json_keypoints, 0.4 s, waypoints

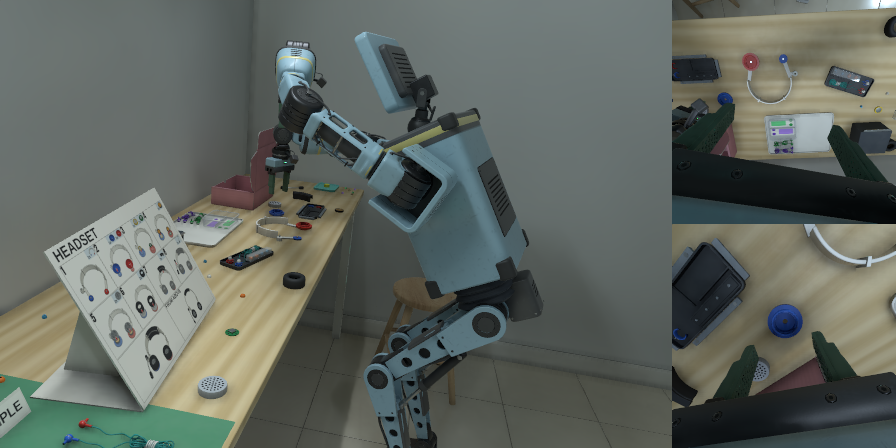R 675 -132 96, 0 1 -100, 20 98 1, 64. L 522 73 379, 0 0 -100, 0 100 0, 110. Base. Camera -296 1514 586, 38 -87 -30, -90 -43 10
{"right": {"points": [675.2, -132.9, 216.1, 666.6, -173.0, 95.8, 683.4, -90.8, 96.5]}, "left": {"points": [521.4, 73.0, 498.8, 521.6, 138.0, 378.8, 521.6, 8.0, 378.8]}, "base": [0.0, 0.0, 0.000]}

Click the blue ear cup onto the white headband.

{"right": {"points": [672.8, -132.5, 195.2, 664.7, -173.2, 74.6, 682.1, -88.1, 75.9]}, "left": {"points": [521.5, 72.9, 498.9, 521.7, 137.9, 378.9, 521.8, 7.9, 379.0]}}
